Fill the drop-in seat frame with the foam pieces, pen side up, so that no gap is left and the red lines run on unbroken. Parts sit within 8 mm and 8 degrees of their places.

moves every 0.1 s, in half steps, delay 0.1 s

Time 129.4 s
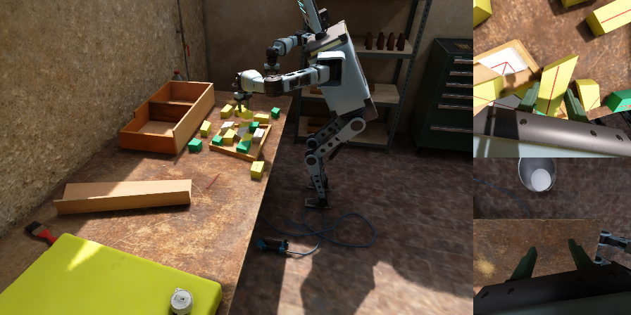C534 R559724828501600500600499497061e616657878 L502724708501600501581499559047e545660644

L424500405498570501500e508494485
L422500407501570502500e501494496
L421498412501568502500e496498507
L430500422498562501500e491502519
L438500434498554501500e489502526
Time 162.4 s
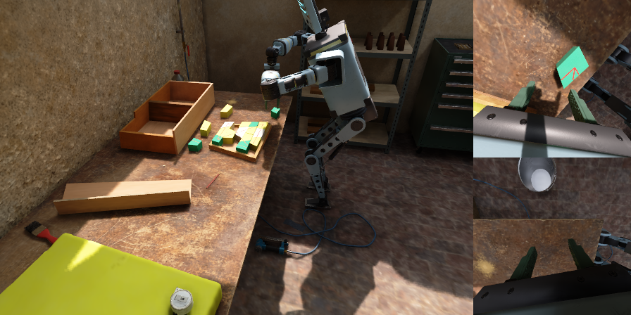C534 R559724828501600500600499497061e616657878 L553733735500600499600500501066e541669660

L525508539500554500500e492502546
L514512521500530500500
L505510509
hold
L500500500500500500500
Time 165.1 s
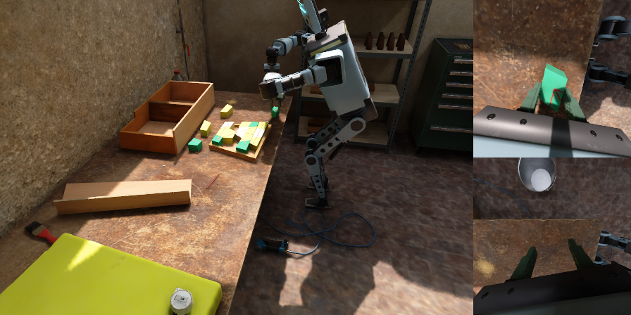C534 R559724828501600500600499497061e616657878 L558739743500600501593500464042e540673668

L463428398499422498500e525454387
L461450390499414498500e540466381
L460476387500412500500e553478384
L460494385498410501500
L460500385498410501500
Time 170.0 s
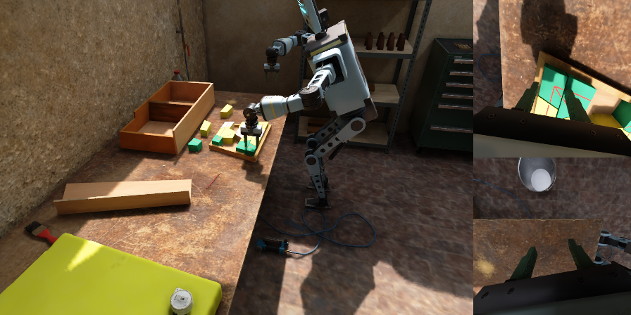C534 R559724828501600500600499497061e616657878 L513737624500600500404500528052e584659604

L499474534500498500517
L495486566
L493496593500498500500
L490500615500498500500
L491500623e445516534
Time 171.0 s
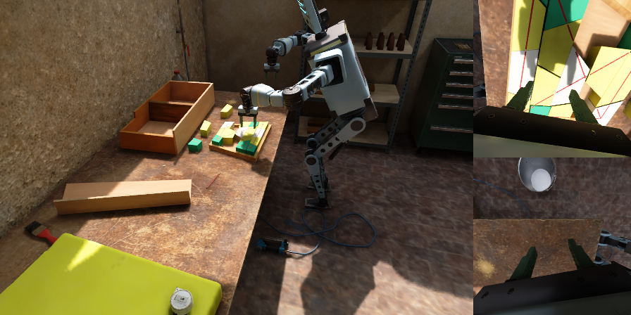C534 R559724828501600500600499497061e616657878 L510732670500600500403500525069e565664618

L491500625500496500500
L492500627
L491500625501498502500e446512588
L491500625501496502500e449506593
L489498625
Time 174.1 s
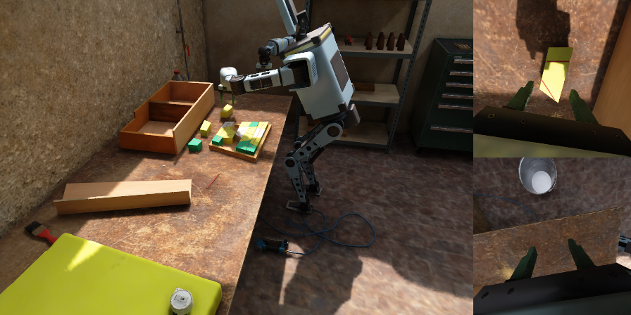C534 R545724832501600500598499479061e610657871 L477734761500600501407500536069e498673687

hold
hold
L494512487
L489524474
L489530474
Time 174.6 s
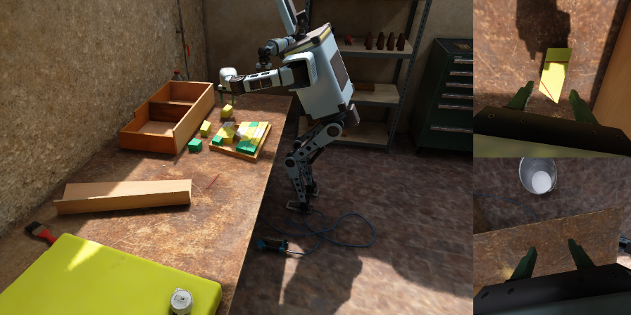C534 R545724832501600500598499479061e610657871 L477735760500600501407500536069e497673686

L494530485
L498526492
L499520498
hold
L501504502
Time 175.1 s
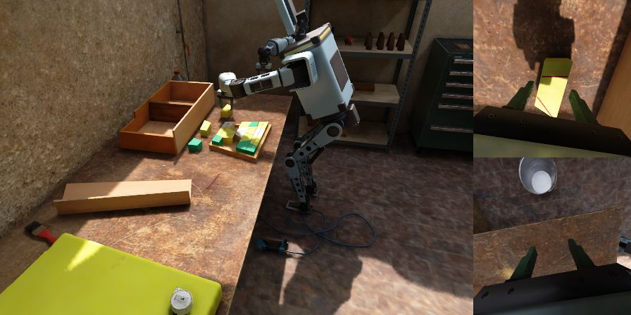C534 R545724832501600500598499479061e610657871 L475741756500600501407500536069e498677683

hold
L500502500500500500473
hold
L500500500
hold
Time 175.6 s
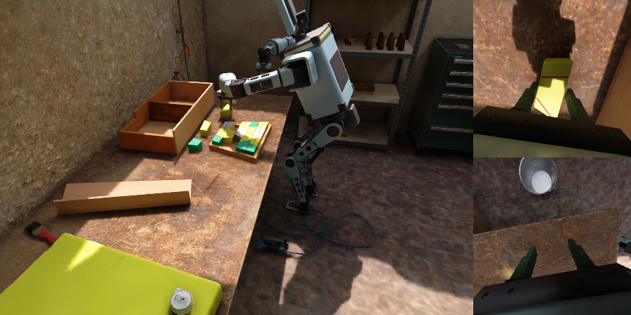C534 R545724832501600500598499479061e610657871 L475743756500600501407500536049e498677683

hold
hold
hold
hold
L503484495500506500500
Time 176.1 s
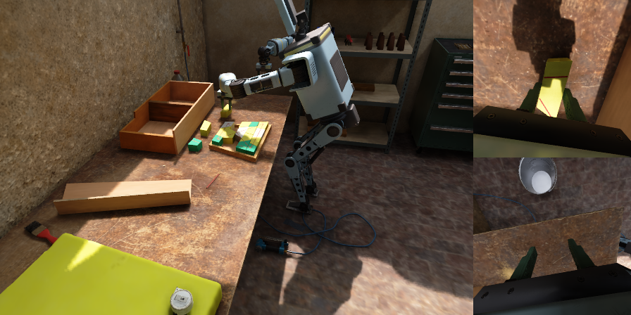C534 R545724832501600500598499479061e610657871 L475742756500600501407500536043e498677683

L504464486500516500500
L505436467500540500500
L511420449499564498500e486452442
L514430438499580498500e491454432
L517452433500588500500e499468428
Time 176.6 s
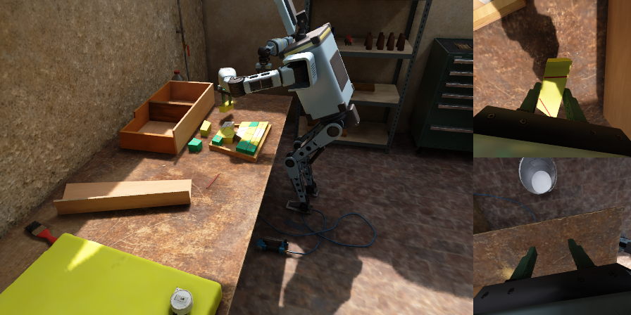C534 R545724832501600500598499479061e610657871 L477728748500600501425499566043e496671675

L518476431500592500500e504482426
L518494429499590498500e508488431
L516500429498592499500
L516500431500590500500
L518502431500590500500
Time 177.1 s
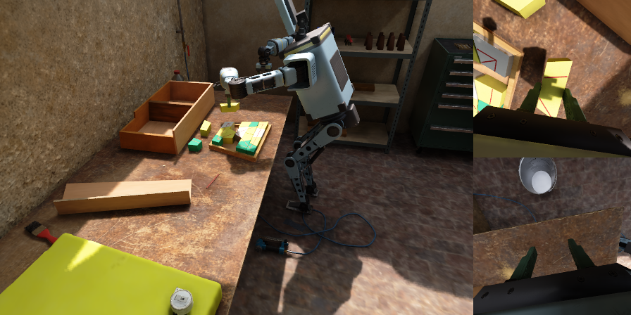C534 R545724832501600500598499479061e610657871 L481724730500600501500499600043e497665656

L516500431500592500500
L516500431499592498500e524484435
L516500431499592498500
L516500431500592500500
L518500431500590500500
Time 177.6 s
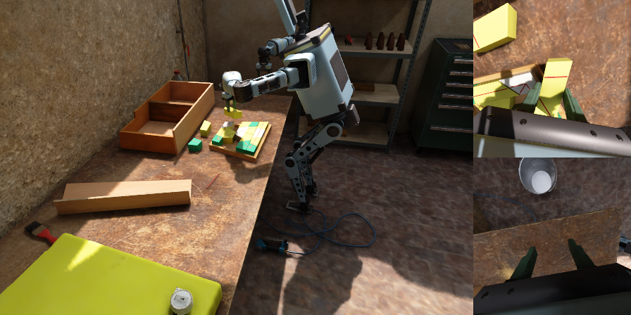C534 R545724832501600500598499479061e610657871 L486724711501600501575499566043e504663638

L518500431500592500500
L516500431500590500500
L515500436500584500500
L514500444498574501500e534484457
L510500462498554501500
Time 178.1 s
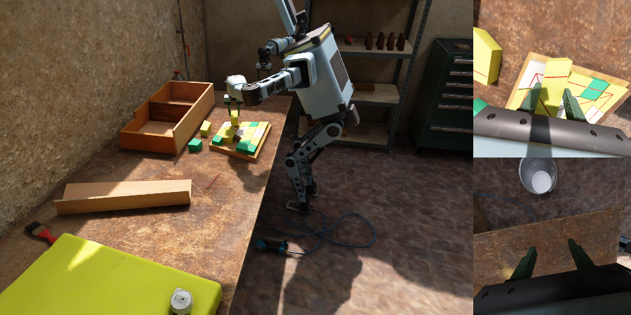C534 R545724832501600500598499479061e610657871 L490724693500600501600500492043e514660621

L505498480500528500500
L502500493500512500500
L499500498
hold
hold
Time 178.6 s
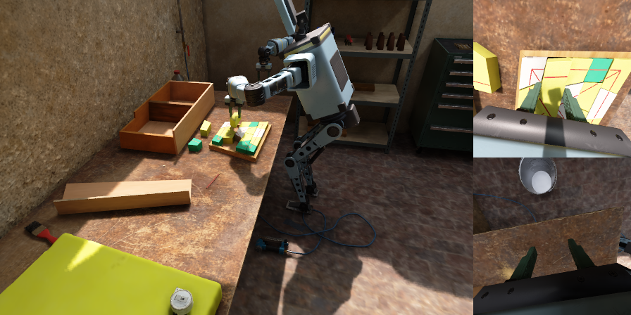C534 R545724832501600500598499479061e610657871 L491724689500600500596500472043e518659617

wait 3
L501510502
L501520502
L501528502499500498500
L502530499
L504530491
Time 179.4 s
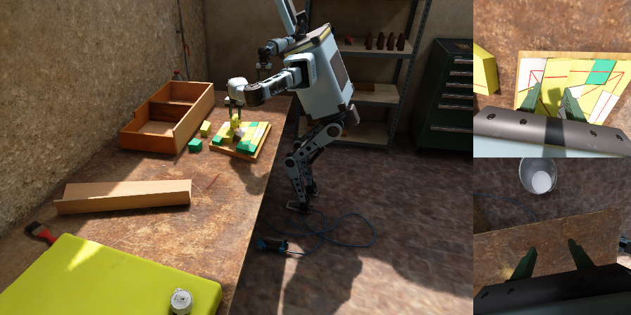C534 R545724832501600500598499479061e610657871 L491727689500600500596500472043e517660618

L506526484
L505524488
L501522496
L500520500
L501516502
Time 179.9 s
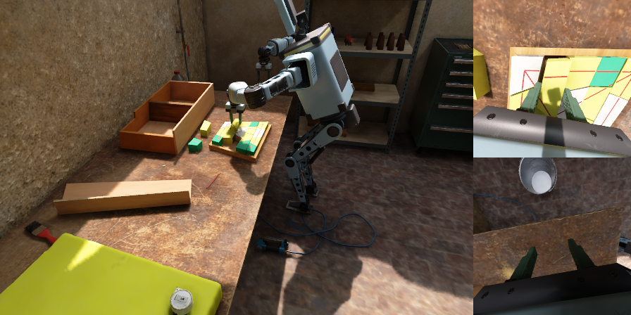C534 R545724832501600500598499479061e610657871 L492734687501600500596499472043e518662617

L499510502
L497508505500502500500
L497506505500504500500
L497506505
L499508502
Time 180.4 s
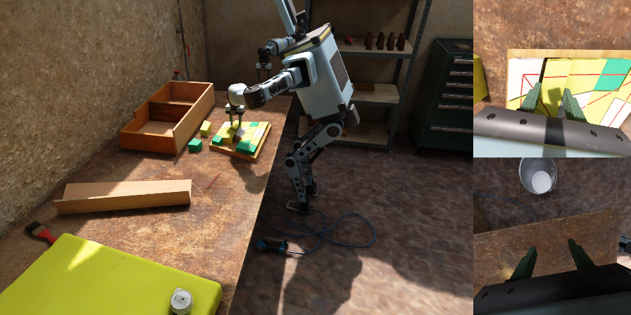C534 R545724832501600500598499479061e610657871 L491738688501600500596499471043e517663618

L500508500500500500512
hold
L500504500
hold
hold
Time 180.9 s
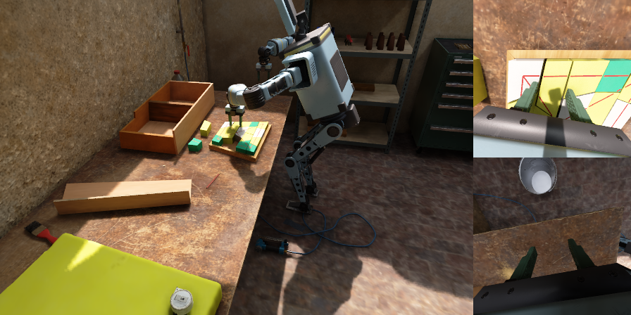C534 R545724832501600500598499479061e610657871 L491739688501600500596499471055e517663619

hold
L500488500
L498474501
L488468501
L474474503500498500514
L444484509500496500500
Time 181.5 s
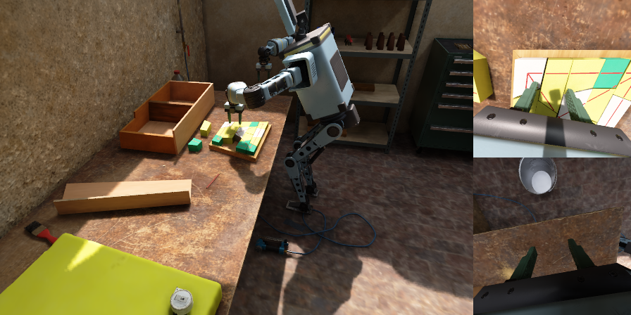C534 R545724832501600500598499479061e610657871 L490734688501600500596499471055e517662618

L417494515500494500500e468496536
L397500518501492502500
L387500519501490502500
L386500517500490500500
L388500517501490502500
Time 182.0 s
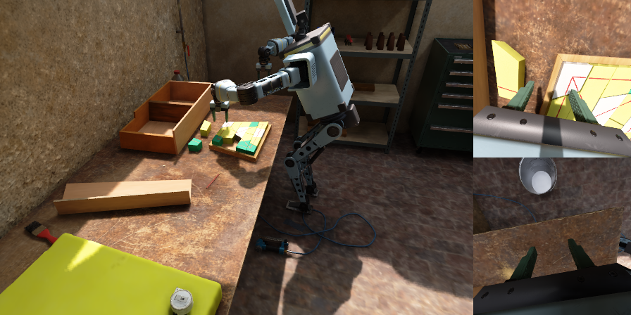C534 R545724832501600500598499479061e610657871 L465732693501600501597499478069e509662629

L399500518501492502500
L417500515499492502500
L446506509e481500545
L472514504
L490510501
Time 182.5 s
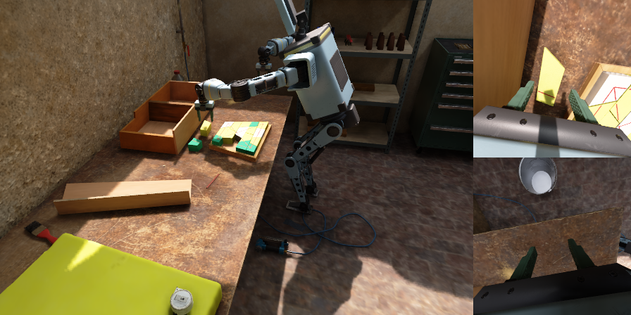C534 R544724832501600500598499479061e610657871 L444733696501600501599500484069e501664645

L498506499
hold
L500500500
L500502500
L500510500
L500520500500498500500
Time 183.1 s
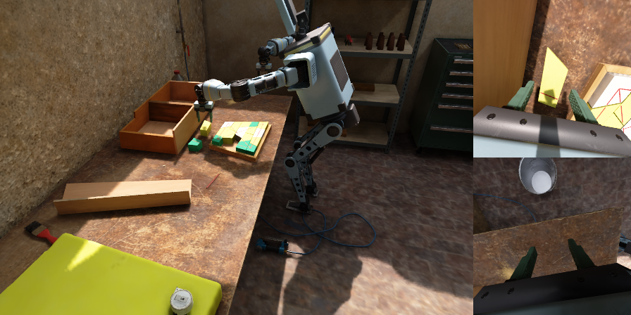C534 R545724832501600500598499479061e610657871 L443734696500600501599500484069e500665646

L500528500
L500530500
L501526502
L501518502
L500510500
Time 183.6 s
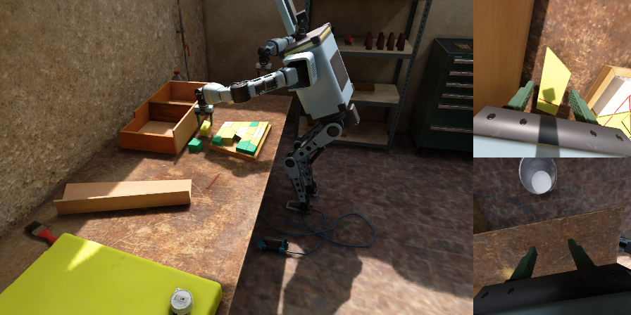C534 R545724832501600500598499479061e610657871 L443740696500600501599500485069e500668648

L500504500
hold
L500500500500500500475
hold
hold
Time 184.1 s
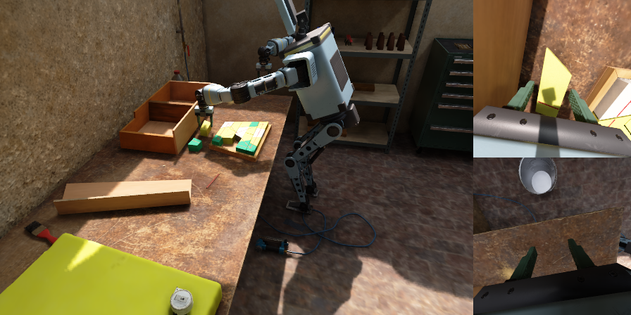C534 R545724832501600500598499479061e610657871 L443742697500600501599500485062e500669648

hold
hold
hold
hold
L505488495
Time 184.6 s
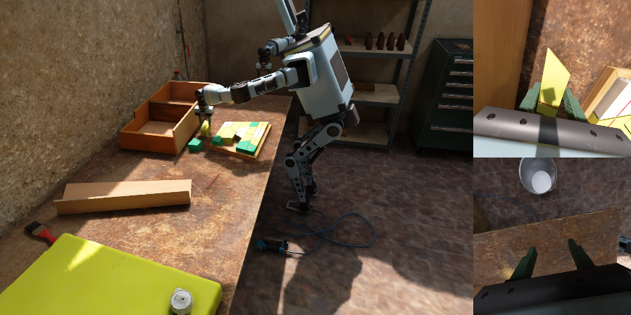C534 R545724832501600500598499479061e610657871 L443742697500600501599500485045e500669648

L513470486
L528442467500502500500
L545424446502504499500
L563426428502506499500e547458402
L574446417499506498500e559464400
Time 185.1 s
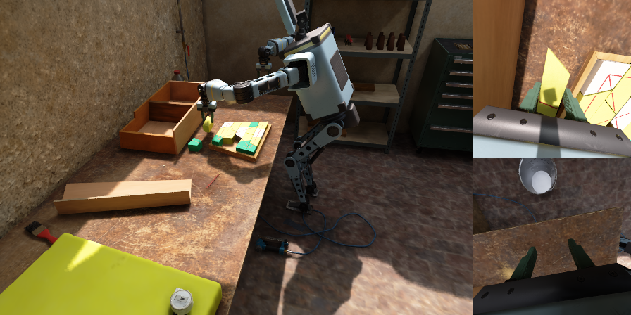C534 R545724832501600500598499479061e610657871 L450729688499600501598501483044e504664637

L581472411499506498500e569474404
L579492412499506498500
L581500409499506498500
L579498410500508500500
L579500412499508498500
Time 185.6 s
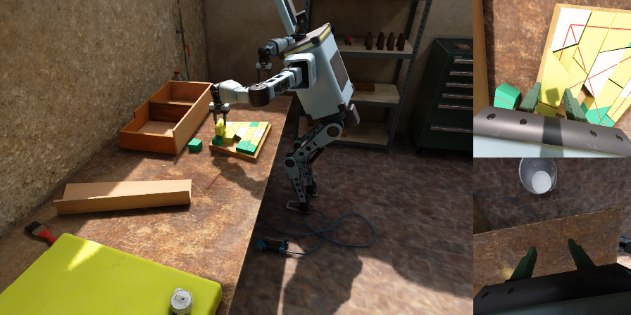C534 R545724832501600500598499479061e610657871 L471724664499600501597501477044e523657612

L578502414499506498500
L568502423499504498500
L557500436500504500500
L537500461
L519500478499502498500
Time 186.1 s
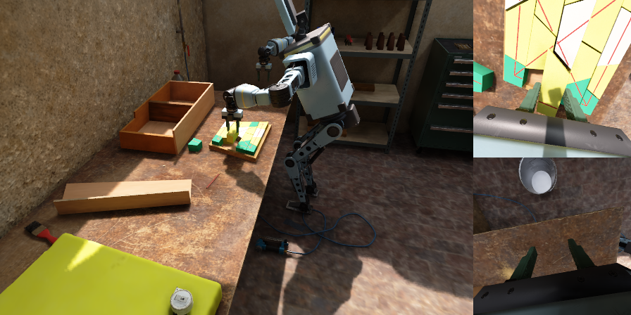C534 R545724832501600500598499479061e610657871 L489724644499600501596501472044e547652598

L506500492
hold
hold
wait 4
L498508501501500502500
L498518501
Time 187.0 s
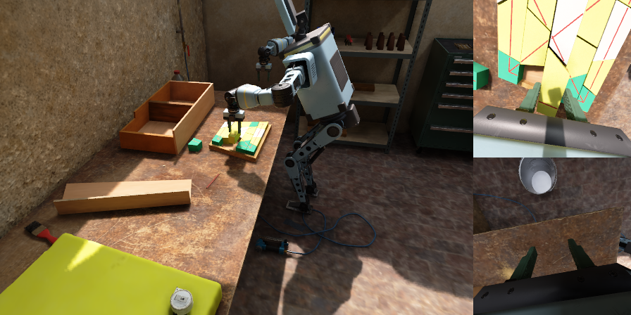C534 R545724832501600500598499479061e610657871 L491724642500600500596500471044e550651597

L498526501
L500530500
L502528506500494500500
L505526509500490500500
L504524507
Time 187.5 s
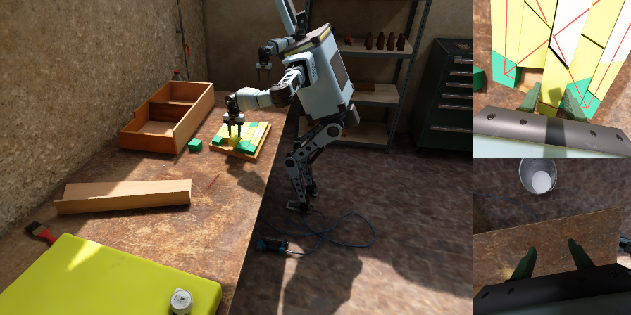C534 R545724832501600500598499479061e610657871 L490731643500600500596501473044e548651597

L501522504
L500518500
L500516500
L499516498500504500500
L499516496500508500500
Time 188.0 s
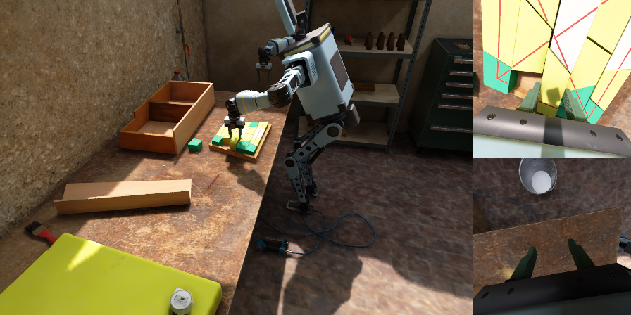C534 R545724832501600500598499479061e610657871 L491736644500600501597501476044e546652598

L499512496500508500500
L499508498500504500510
hold
hold
hold
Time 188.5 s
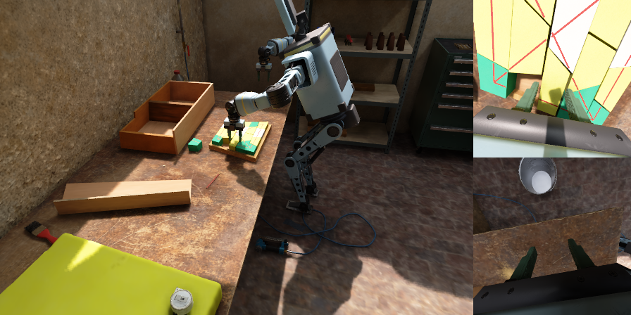C534 R545724832501600500598499479061e610657871 L490739643500600500596500471054e545653598

hold
hold
L500486500
L496472499
L480468502
L459476503501502502525
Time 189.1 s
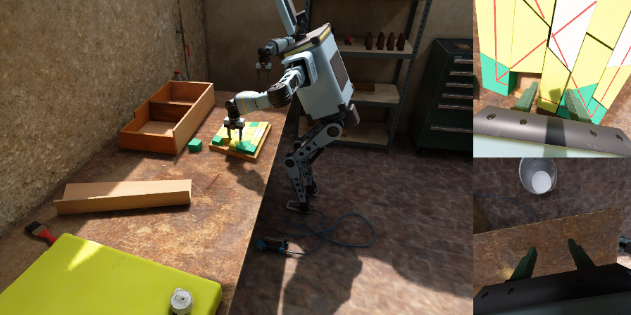C534 R545724832501600500598499479061e610657871 L490737643500600500596500471054e546652598

L424488504
L395496504500504500500
L377500507499506498500
L371500507500506500500e411520560
L373500506501506502500e413514568
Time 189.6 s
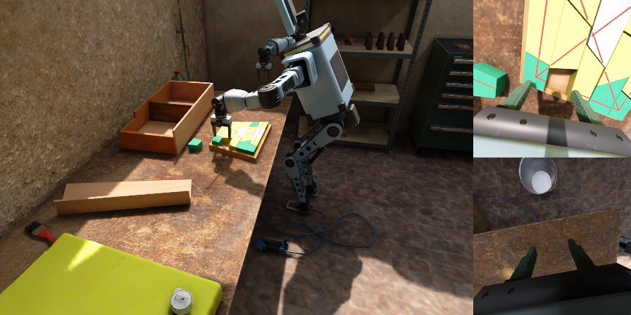C534 R545724832501600500598499479061e610657871 L469732644500600501595500468079e532657605

L373496506499506502500
L387500504498504501500
L402500505499504502500
L430506501499504502500
L459512501
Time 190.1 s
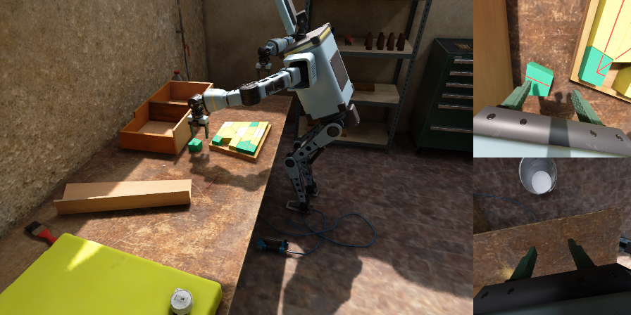C534 R544724832501600500598499479061e610657871 L438732646500600502593501464079e511661626

L481512499
hold
hold
hold
hold
L500512500
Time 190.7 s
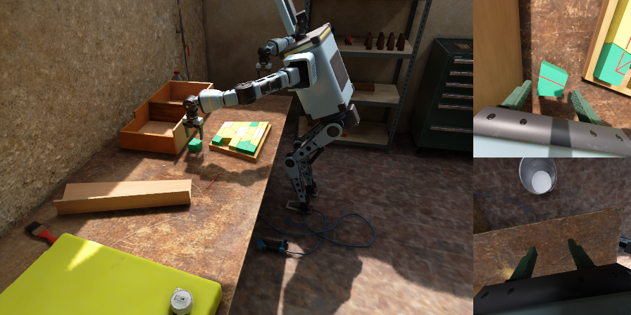C534 R545724832501600500598499479061e610657871 L432734647499600501593501463079e507663632

L501522502499500498500
L501530502
L499530502
L500526500
L500518500
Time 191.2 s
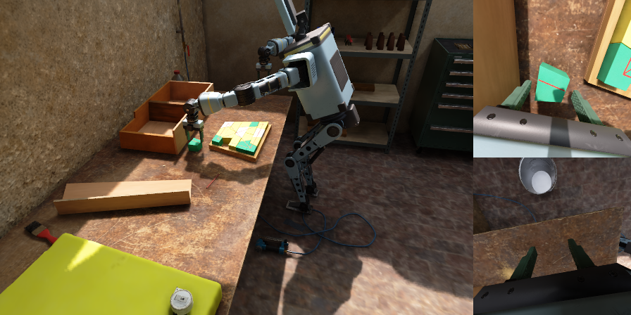C534 R545724832501600500598499479061e610657871 L432740647500600501593500463079e506666635

L500510500
L500504500
hold
L500500500500500500474
hold
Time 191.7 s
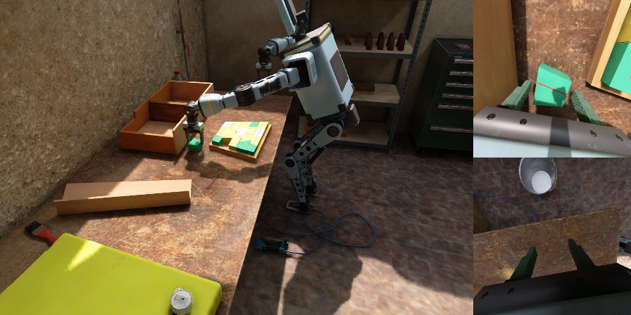C534 R545724832501600500598499479061e610657871 L432743647500600501593500463079e506667635

hold
hold
hold
hold
hold
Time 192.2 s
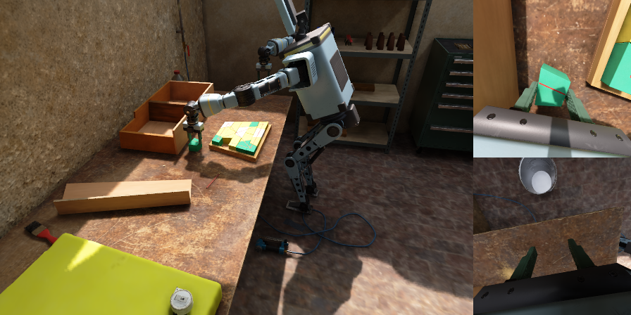C534 R545724832501600500598499479061e610657871 L432742647500600501593500463054e506667635

L504484499500492500500
L510462499500480500500
L520432498500456500500e518460460
L533414499500432500500
L543428496500414500500
